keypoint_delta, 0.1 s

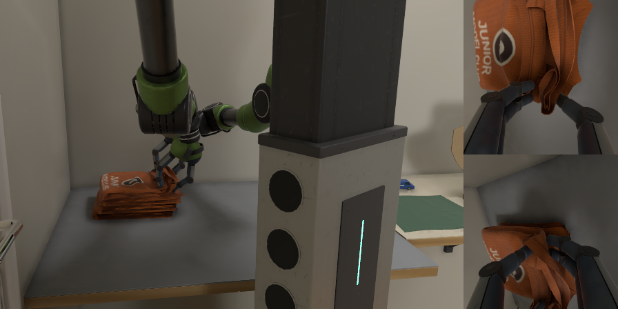R -208 414 1443, -45 89 -10, 87 46 16, 18, tips 0 -18 145, 12 17 146, -12 17 147. L -173 414 1297, -47 88 4, 87 46 18, 21, tips 0 20 146, 12 -18 146, -12 -18 147. Base. Camera 1307, 0 24 97, 100 -2 0

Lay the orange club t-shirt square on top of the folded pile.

R494497498508506503526508506t500495501i500503500m500503500 L495496500521507503510510501t500501500i500497500m500497500 B500500500
